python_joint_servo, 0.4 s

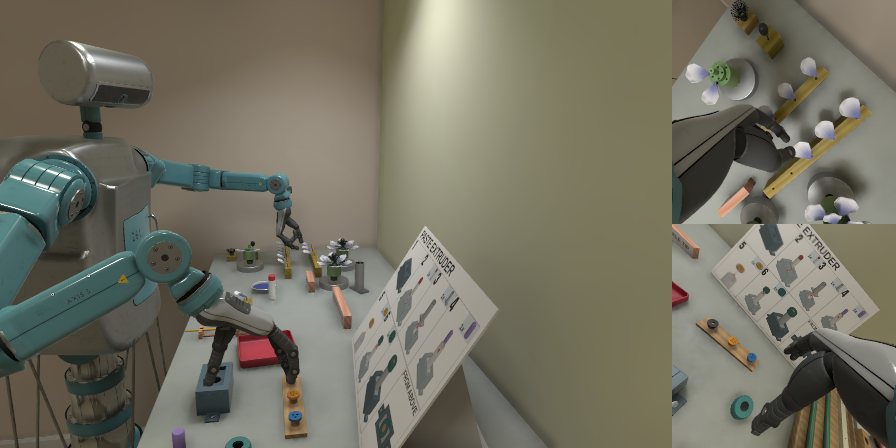R joints -15 56 30 130 56 -78 19, 381 -420 992, 0 0 -100, 100 0 0, 96, tips 15 -12 123, 21 106 124, 4 106 125. L joints 64 66 -61 86 -104 77 14, 537 463 953, 75 -5 -66, 66 -2 75, 0, tips 19 -49 121, 21 -76 125, 5 -35 77. Torso joints 343. Base. Camera 408 -1007 1356, 17 96 -22, 99 -17 1
right.servo_j([-0.269, 0.981, 0.527, 2.263, 0.969, -1.363, 0.326])
right.gripper.move(0.096)
right.move_thumb(0.015, -0.012, 0.123)
right.move_index(0.021, 0.106, 0.124)
right.move_middle(0.004, 0.106, 0.125)
left.servo_j([1.109, 1.156, -1.067, 1.494, -1.814, 1.340, 0.244])
left.gripper.move(0.000)
left.move_thumb(0.019, -0.049, 0.121)
left.move_index(0.021, -0.076, 0.125)
left.move_middle(0.005, -0.035, 0.077)
torso.move(0.343)
base.move(0.000, 0.000, 0.000)

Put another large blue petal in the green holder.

right.servo_j([-0.268, 0.981, 0.527, 2.262, 0.969, -1.362, 0.326])
left.servo_j([1.099, 1.075, -1.082, 1.366, -1.843, 1.291, 0.181])
left.move_middle(0.005, -0.034, 0.077)
